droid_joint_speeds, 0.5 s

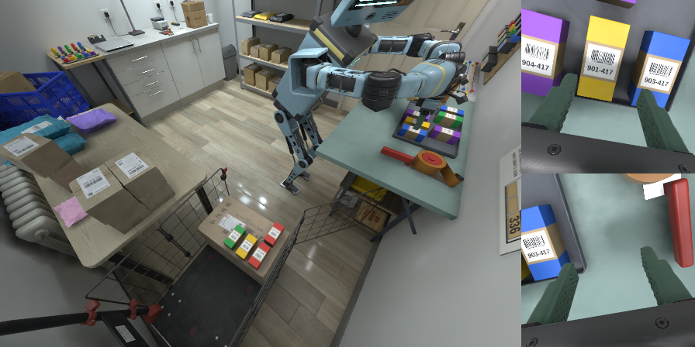R joints 129 25 -95 90 95 -87 64, 554 -98 987, 10 1 -99, 1 -100 -1, 64. L joints 121 24 -86 91 -94 92 -112, 555 87 973, 14 0 -99, 1 -100 0, 61. Torso joints 397. Base. Camera 449 -1085 1490, -41 49 -77, 78 63 -2

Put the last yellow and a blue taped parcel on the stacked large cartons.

[0.00, 0.00, 0.00, 0.00, 0.00, 0.00, 0.00, 0.42, -0.19, 0.00, -0.10, -0.09, -0.17, -0.18, -0.02, 0.45, 0.000, 0.000, 0.000, 0.000]
